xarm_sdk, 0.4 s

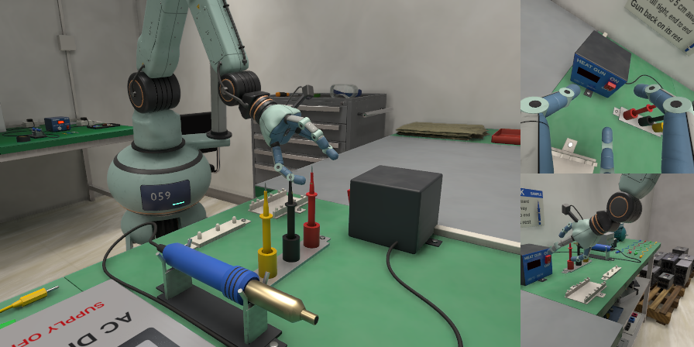R 497 259 128, 74 39 -54, 47 -88 0, 88, tips 0 -52 147, 45 26 147, -45 26 146. Base. Camera 1110 -83 288, -91 33 -26, 35 94 -3
arm.set_servo_cartesian([497.0, 259.3, 127.8, -179.9, -57.3, 27.7])
arm.set_gripper_position(527)
arm.move_thumb(0.0, -52.2, 146.7)
arm.move_index(44.9, 25.8, 146.8)
arm.move_middle(-45.2, 25.9, 146.5)
base.move(0.0, 0.0, 0.0)

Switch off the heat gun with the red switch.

finish()
